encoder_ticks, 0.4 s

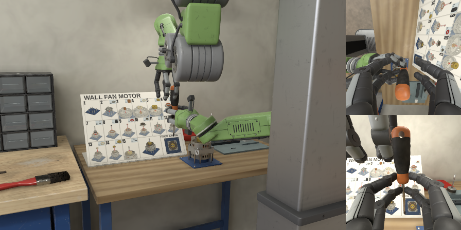R joints -47 -24 46 57 -89 -57 -147, 553 35 208, 100 0 6, 0 -100 -1, 19, tips 18 -18 145, 18 17 146, -18 8 146, -18 -8 146. L joints -15 8 77 28 118 150 -47, 554 72 277, 0 0 -100, 100 0 0, 51, tips 18 33 147, 18 -33 147, -18 -33 147, -18 33 147. Torso joints 848. Base. Camera -519 538 423, 89 -41 -19, -42 -91 1
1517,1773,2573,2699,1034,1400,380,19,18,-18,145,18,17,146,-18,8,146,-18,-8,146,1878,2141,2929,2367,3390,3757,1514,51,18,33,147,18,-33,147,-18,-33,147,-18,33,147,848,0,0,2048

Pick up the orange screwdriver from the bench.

1512,1747,2603,2710,1080,1412,333,5,18,-4,139,18,-3,137,-18,-9,138,-18,11,137,1841,2171,2892,2373,3393,3755,1553,51,18,34,147,18,-34,146,-18,-34,146,-18,34,146,848,0,0,2048
